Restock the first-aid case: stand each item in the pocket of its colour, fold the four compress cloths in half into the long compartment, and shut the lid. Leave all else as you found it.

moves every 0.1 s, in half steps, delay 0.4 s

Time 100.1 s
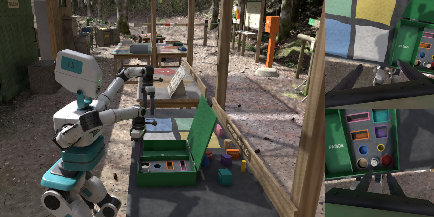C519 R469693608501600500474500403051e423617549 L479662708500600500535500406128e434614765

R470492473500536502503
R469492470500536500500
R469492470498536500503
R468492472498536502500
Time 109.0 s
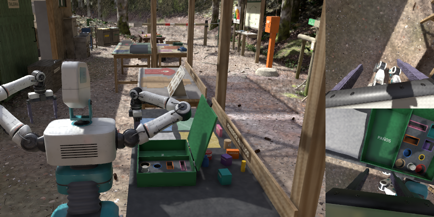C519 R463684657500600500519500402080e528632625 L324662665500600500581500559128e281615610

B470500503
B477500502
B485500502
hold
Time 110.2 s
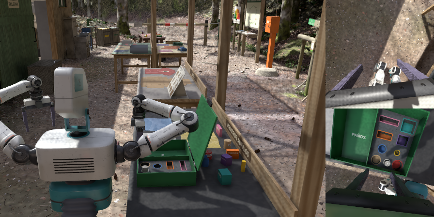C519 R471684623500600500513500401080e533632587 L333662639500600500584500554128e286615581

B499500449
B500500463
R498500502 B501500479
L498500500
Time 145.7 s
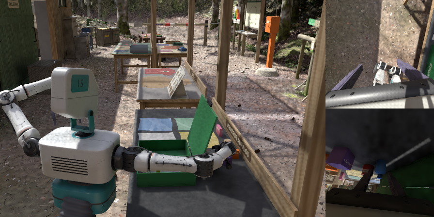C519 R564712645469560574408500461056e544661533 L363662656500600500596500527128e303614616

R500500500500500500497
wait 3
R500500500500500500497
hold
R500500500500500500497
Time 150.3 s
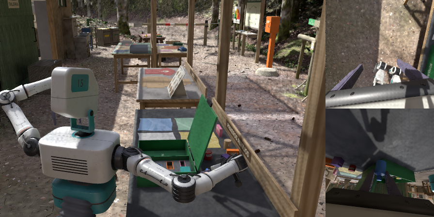C519 R552696578460560569414500450037e519658487 L363662656500600500596500527128e303614616

R430488539502492502500
R444498553500492502500
R453502561500494500500
R458502566502496500500
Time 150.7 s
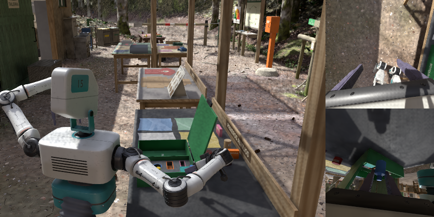C519 R532691577453561564419500441037e511658481 L363662656500600500596500527128e303615616

R458502566502496500500
R458502566500496500500
R459502564500496500500
R459502564502496500500
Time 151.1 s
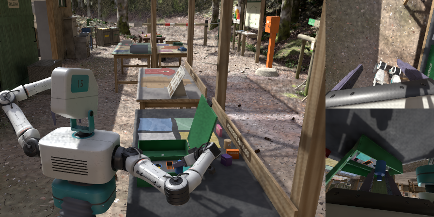C519 R519690588449560561423500436037e514657483 L363662656500600500596500527128e303615616

R459502564502496500500
R456504566500496500500
R456504566500496500500
R459502564
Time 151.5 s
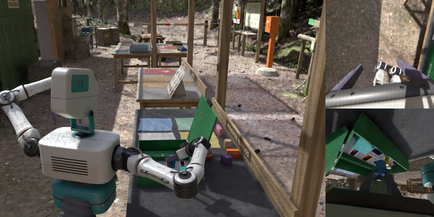C519 R510690602447560560425500434037e523655491 L363662656500600500596500527128e303615616

R461504562500498500500
R465514553502496500500
R473526540
R486534524
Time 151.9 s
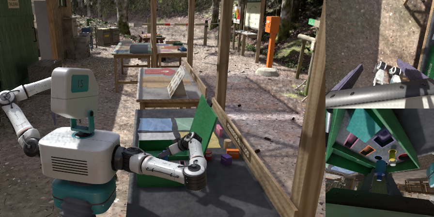C519 R500691617445560558427500431037e532655503 L363662656500600500596500527128e303615616

R494542509500500500500
R500544502
R502542500
R502524498
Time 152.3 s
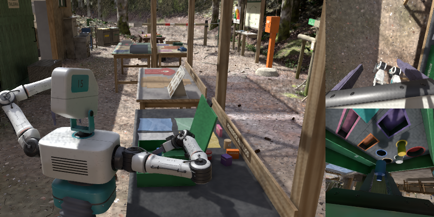C519 R492694629444560557429500430037e539656516 L363662656500600500596500527128e303615616

R500508498
hold
hold
R500502500
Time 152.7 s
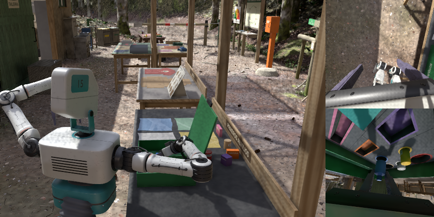C519 R492703630443560557429500429037e540656517 L363662656500600500596500527128e303615616

R500506502
R500510502
R500510500
R500510500
R500510500
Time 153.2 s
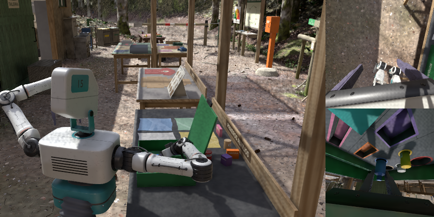C519 R492705630444560557429500429037e540656517 L363662656500600500596500527128e303615616

R500510500
R500510500
R500510500
R500512498
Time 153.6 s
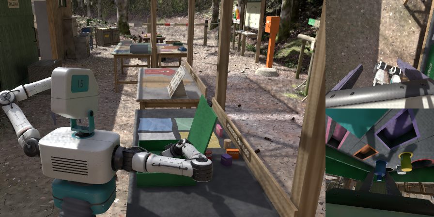C519 R492707630444560557429500429037e540656518 L363662656500600500596500527128e303615616

R500512498
R500510500
R500508500
R500510500
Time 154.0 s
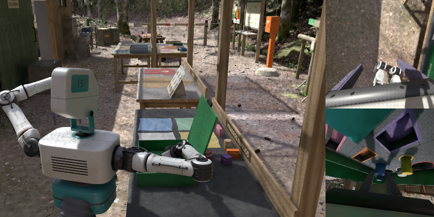C519 R492709630444560557429500429037e540656518 L363662656500600500596500527128e303615616

R500508500
R500500500
hold
hold
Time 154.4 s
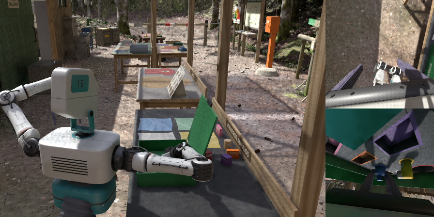C519 R492712630444560557429500429037e540656519 L363662656500600500596500527128e303615616

hold
hold
hold
R500500500500500502511
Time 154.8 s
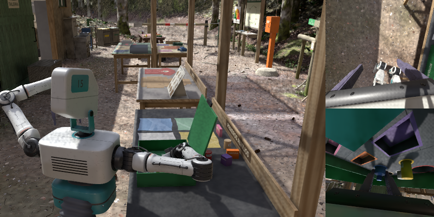C519 R492712630444560557429500429037e540656519 L363662656500600500596500527128e303615616

hold
hold
hold
hold
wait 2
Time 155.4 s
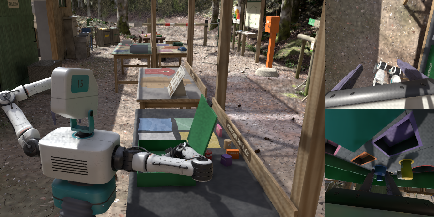C519 R492712630443559557429500430037e540656519 L363662656500600500596500527128e303615616

hold
R505474497
R507446495500500498500
R505436495
R499440494498500498500
R488450498495494491500
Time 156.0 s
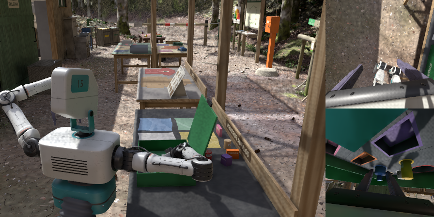C519 R492712630443559557429500430048e540656519 L363662656500600500596500527128e303615616

R473462503491490484500
R460478507487486480500
R454490510486484475500
R451494512484482473500
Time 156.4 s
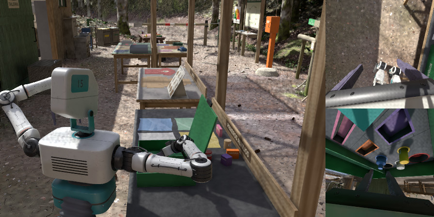C519 R492699629444560557429500430048e539655516 L363662656500600500596500527128e303615616

R449492512485482471500
R451492512485484471500
R451492512485484471500e487492632 Le500500500
R449492512484484473500
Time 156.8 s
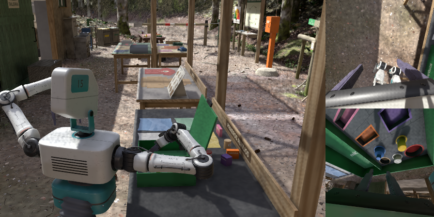C519 R485694630449573545437504423048e543658530 L363662656500600500596500527128e303615616

R449492512484484473500
R449492512484482473500
R451490512484482473500
R451490512484482473500
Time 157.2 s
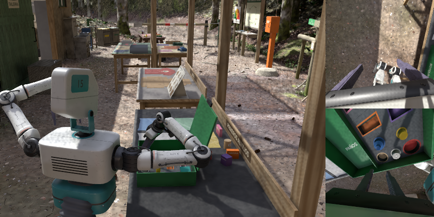C519 R474692632462588530448507415048e543660558 L363662656500600500596500527128e303615616

R449490512484482473503e426448589
R449490512485482471500e421426572
R455490513486484473500e421426555
R474492508493492485500e450456530
